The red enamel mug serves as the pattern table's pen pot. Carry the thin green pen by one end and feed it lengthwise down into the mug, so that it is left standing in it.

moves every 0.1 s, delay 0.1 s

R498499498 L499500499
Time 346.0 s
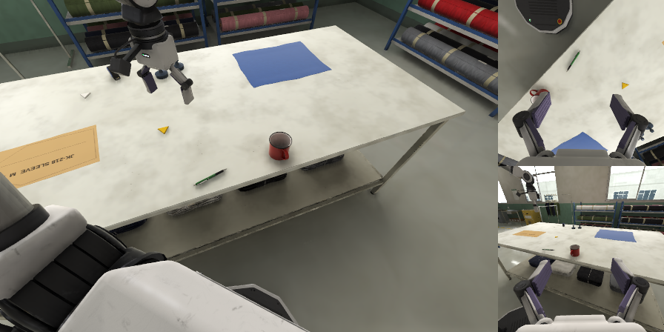C553 R630583301434507575575498566096e646550190 L452578363500600500409500541096e413492301

L500503499498498498500
L502508499494495494500
L503514500489492489500
L505519500485489486500
L507523501483485484500
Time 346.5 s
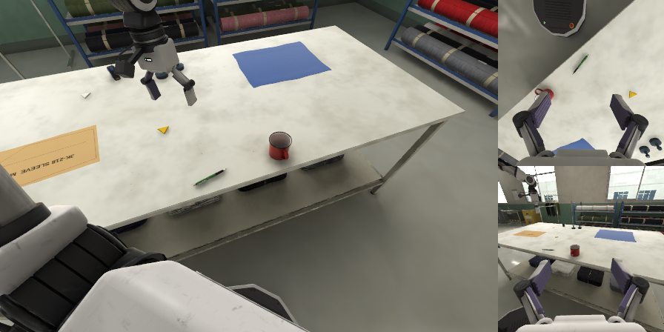C553 R629583301434507575575498566096e646550190 L453582363511599489406514533096e410496306

L509526501483482484500
L510529500484480485500
L511532500485477486500
L511534500487475488500
L511536500488474490500
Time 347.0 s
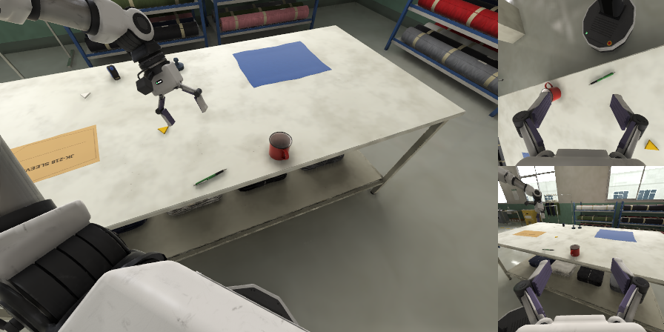C553 R629583301434507575575498567096e646550189 L459597363543586472410543491096e400511319

L511537501489473492500
L511538501489472494500
L511537501489471495500
L509535500490472495500
L508534500491471495500
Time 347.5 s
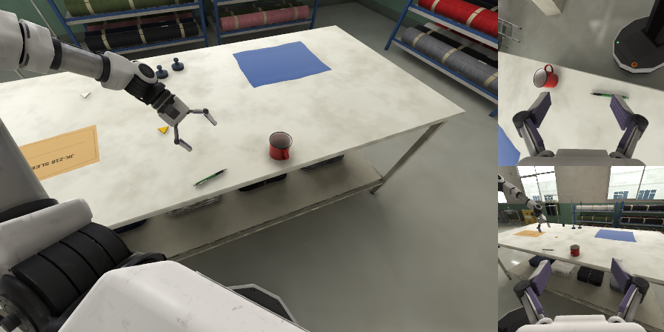C553 R629583301434507575575498567096e646550189 L465617364565574482433545441096e391526326

L506533500492471496500
L504532499492470497500
L502529498492471498500
L499527496491471499500
L495525495491471501500
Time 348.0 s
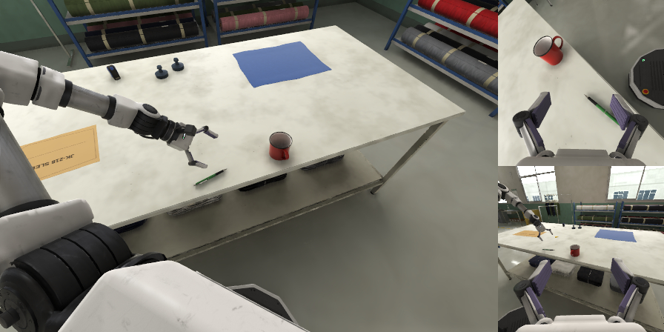C553 R629583301434507575575498567096e646550189 L468634365573568507476536410096e384540328

L490524492490471503500
L485521490489472504500
L482518489488472504500
L479516488487473505500
L479515487486475506500
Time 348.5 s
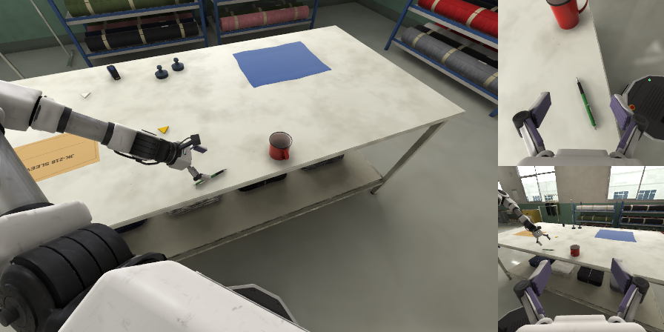C553 R629583301434507575575498567096e646550189 L462646361560575528524517404096e377550325

L480512488487479505500
R500499499 L484508491489483504500
L487505493492488503500
L492502495495492502500
L495501497497496501500
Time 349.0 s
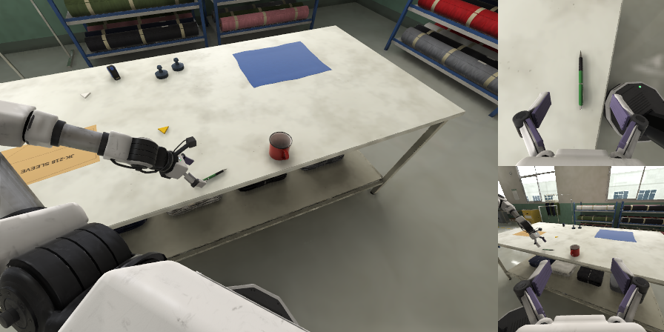C553 R630583301434507575575498567096e646550190 L454651356545585529552501415096e371557320

hold
hold
R499499498
hold
L499500499500500500460
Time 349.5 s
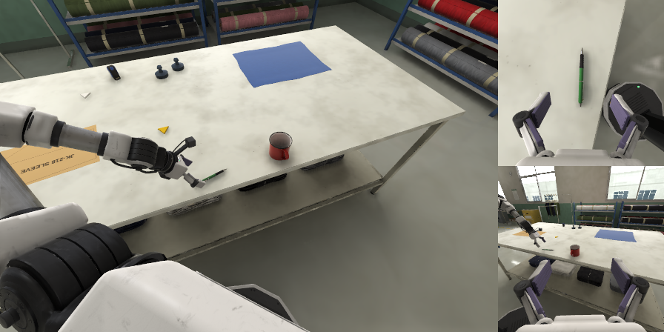C553 R630583301434507575575498567096e646550190 L453651356544585528554500416096e371557320

L499506500500500500460
L499513501500500500460
L500518501500500500460
L500519499500500500467
L500515498
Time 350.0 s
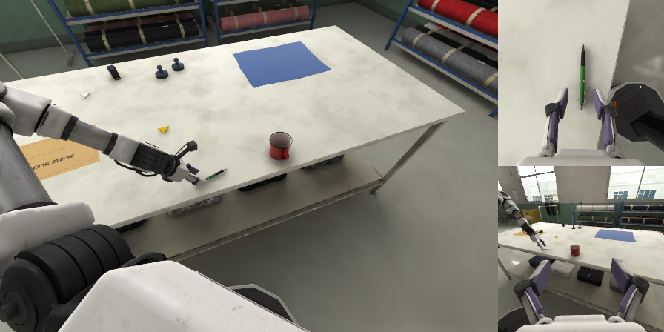C553 R630583301434507575575498566096e646550190 L454658356544586528554500416041e378552327

L499511498
L499506499
L499503499
hold
hold
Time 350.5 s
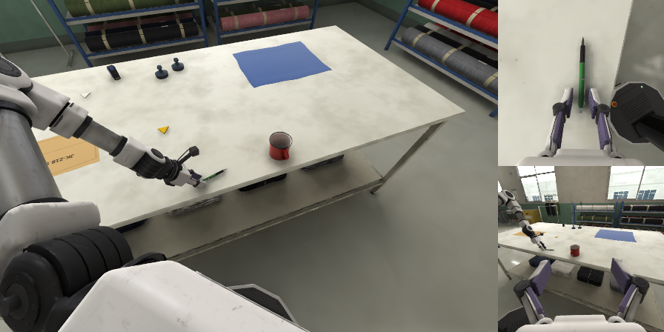C553 R630583301434507575575498566096e646550189 L454662356544586528554500416028e385551333

L499499500500500500472
hold
hold
hold
hold
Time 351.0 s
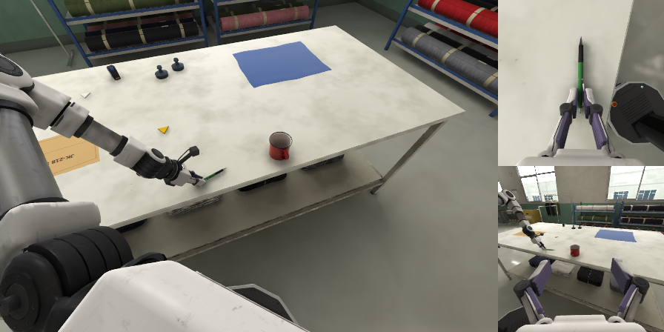C553 R630583301434507575575498567096e646550190 L454662356543586528554500416010e386551334

L499494499501501500500
L499487499501501501500
L501484501503505502500
L505485502506510504500
L508487504509513506500
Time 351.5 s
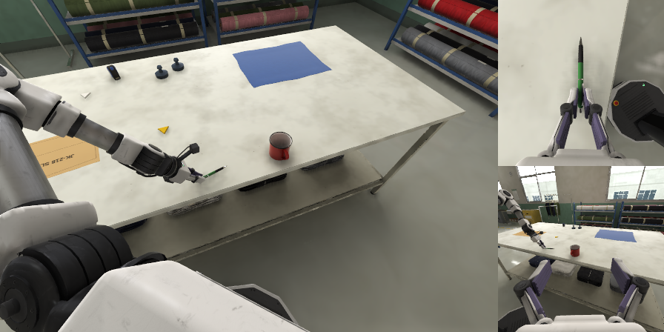C553 R630583301434507575575498567096e646550190 L455658357543586529550504413009e383551331

L510487505510513507500
L511487506510514507500
L511487506509514506500
L510487505508513505500
L509488505508511505500
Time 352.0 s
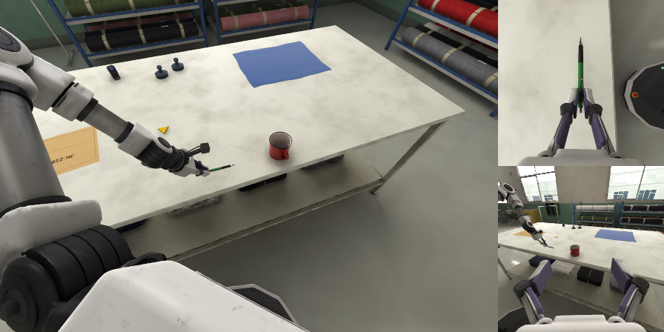C553 R629583301434507575575498567096e646550190 L460651360540586533526524406009e393541335

L507491504506509504500
L504494503504506503500
L501497501502503501500
hold
L499499499
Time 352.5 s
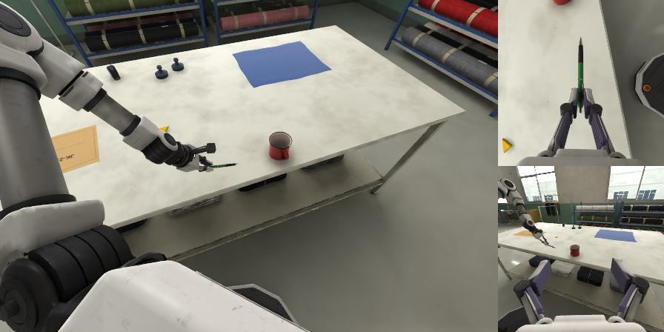C553 R629583301434507575575498567096e646550189 L463648361539585535513532406009e400535338

hold
hold
hold
hold
L498499499
L497499499
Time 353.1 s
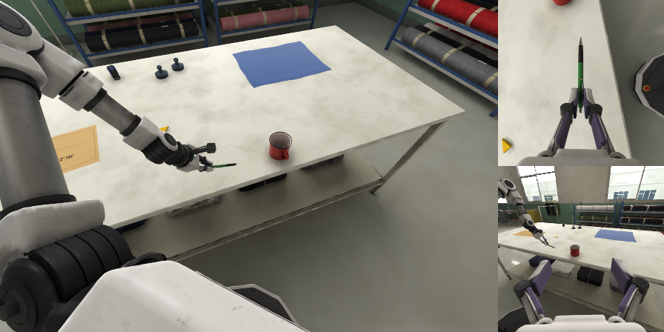C553 R630583301434507575575498567096e646550189 L463648361539585535513532406009e401535338

hold
L498499499
hold
hold
L504494502504506503500
L510488506508512506500
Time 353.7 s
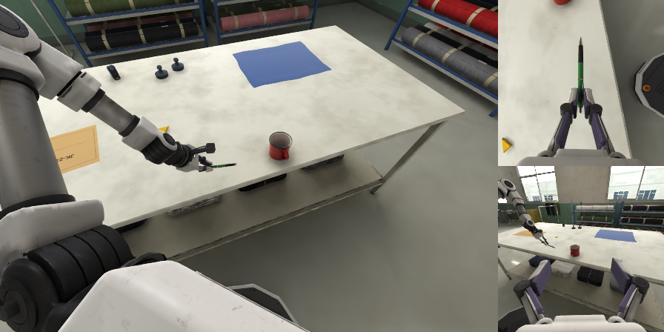C553 R630583301434507575575498567096e646550189 L463648361539585535513532406009e400536337

L517483509511517509500
L522481511513520511500
L524480512515522512500
L524479513515523511500
L523479513515523511500
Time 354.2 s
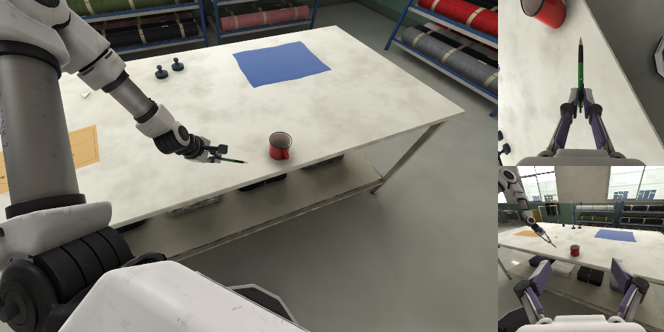C553 R629583301434507575575498566096e646550189 L472640366536584540479549416009e421523339

L523480512515522511500
L525480512515522511500
L526480512515522511500
L526480513516522511500
L526480513516522511500
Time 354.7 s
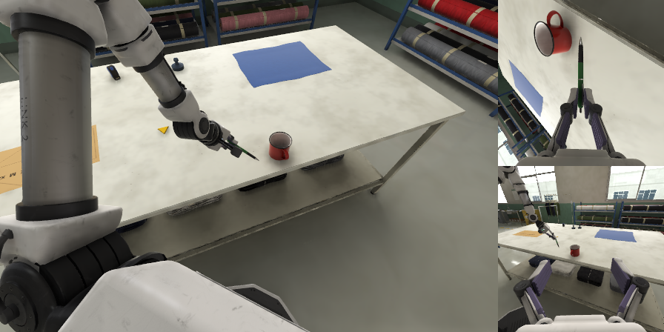C553 R629583301434507575575498566096e646550189 L487629374536580548435559452009e450510333

L526480513516522511500
L526480513516522511500
L526482513515522511500
L528482513516522512500
L528484514516521512500
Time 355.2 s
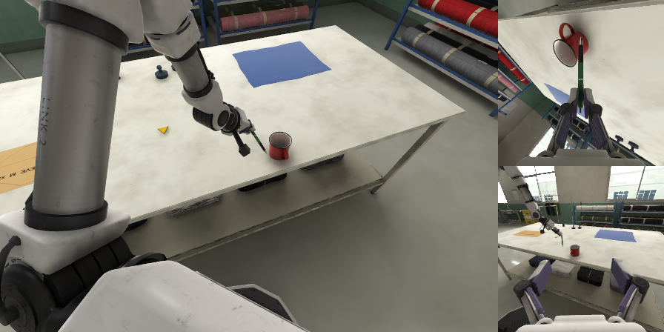C553 R629583301434507575575498567096e646550189 L500620380540574554414551494009e463506327

L529486514516521512500
L529489514516521512500
L529491514517521511500
L529493515517521512500
L528495514516520512500
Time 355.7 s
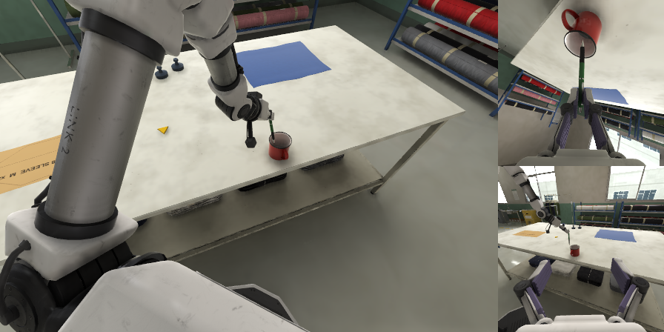C553 R629583301434507575575498566096e646550189 L518613389546567559413522544009e480508322

L526495512514517511500
L522496510512515509500
L514497507509511506500
L508498504506507503500
hold
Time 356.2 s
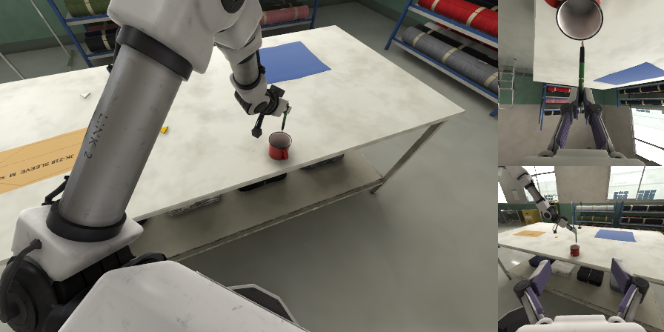C553 R629583301434507575575498566096e645550189 L529612394551562559426497567009e485512322

L500499500501501500500
hold
L498499499
L498501499
L499507499498499500500
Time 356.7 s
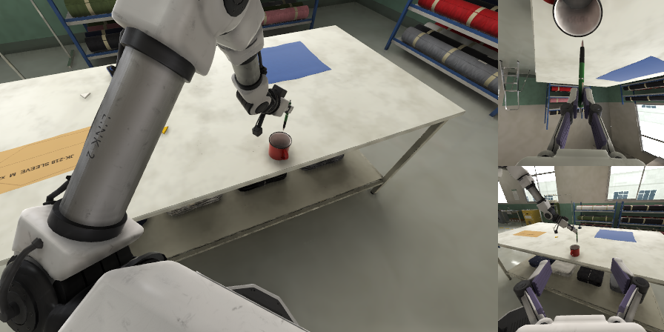C553 R629583301434507575575498567096e646550189 L531612395552561559428495569009e486512322

L500516500496499500500
L500526501495499500500
L499534501496499499500
L499535502497500499500
L498533502498500500500
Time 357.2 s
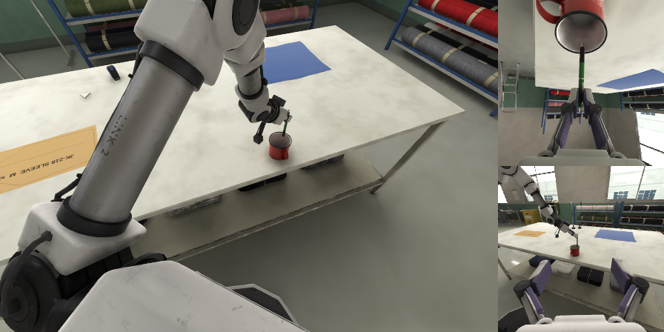C553 R629583301434507575575498566096e646550189 L531624395551565556427499568009e487519327

L498525501
L498519499499499500500
L499511499
L499505500
hold
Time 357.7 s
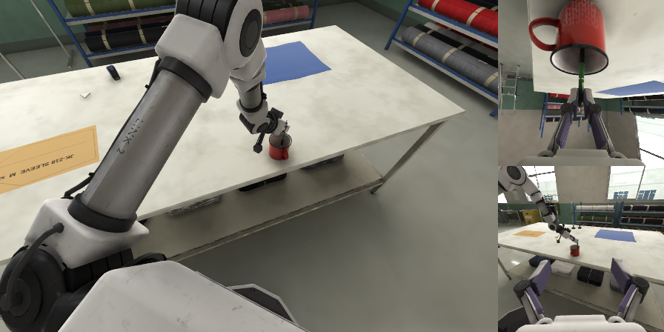C553 R629583301434507575575498566096e646550189 L531635396551566555426501568009e489528333

hold
hold
L503503501
L507506502
L506506502
L502503501500500500525
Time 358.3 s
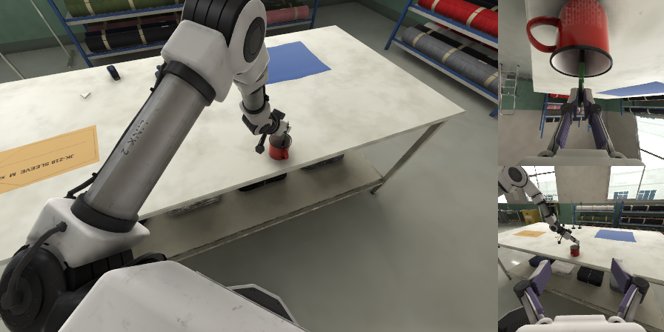C553 R629583301434507575575498566096e646550189 L533636397551566555426500568009e490531333

hold
hold
hold
L498497498500500499540
L495491494500500499540
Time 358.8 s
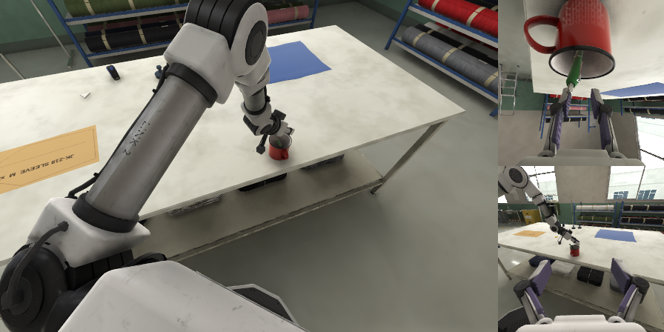C553 R629583301434507575575498567096e645550189 L534637397551566555426501568037e491532333

L490483489500500500540
L484473484500500500527
L481467480
L480466480
L482470482
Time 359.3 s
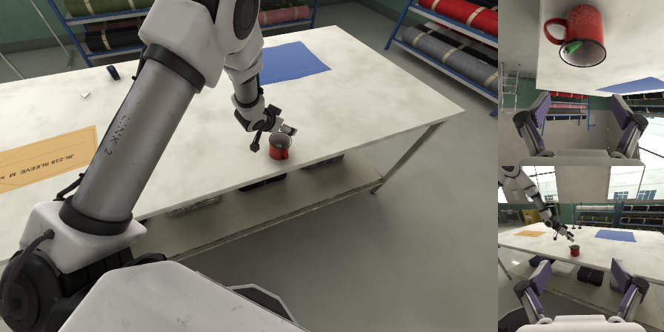C553 R629583301434507575575498567096e646550189 L527626390551566555426501568096e487521328

L486477486
L490484490500501500500
L494491495
hold
L499499500
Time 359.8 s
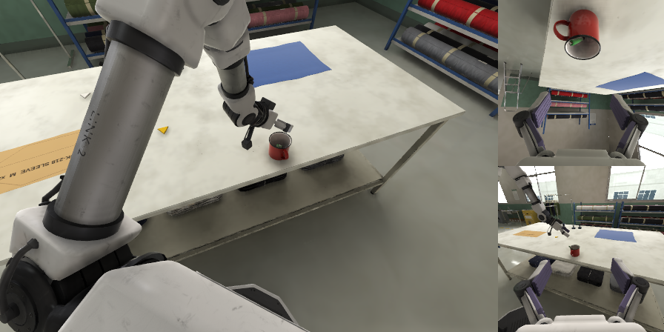C553 R629583301434507575575498567096e646550190 L522617385552566555427501568096e482510322

hold
hold
hold
hold
hold
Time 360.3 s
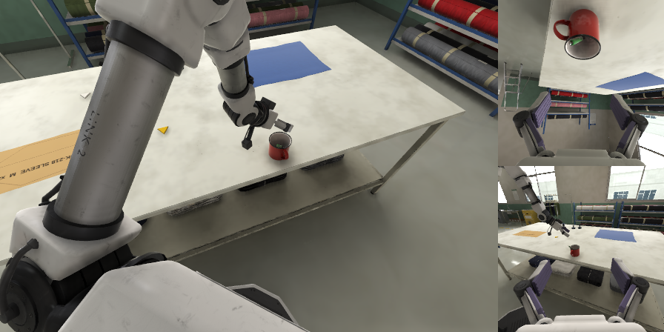C553 R629583301434507575575498567096e646550189 L522617385552566555427501568096e482510322

hold
hold
hold
hold
hold
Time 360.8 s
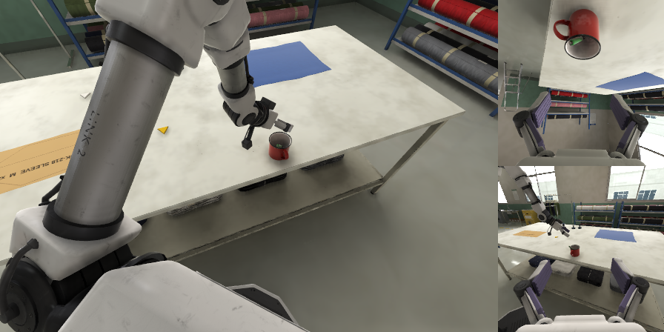C553 R629583301434507575575498567096e646550189 L522617385552566555427501568096e482510322

done
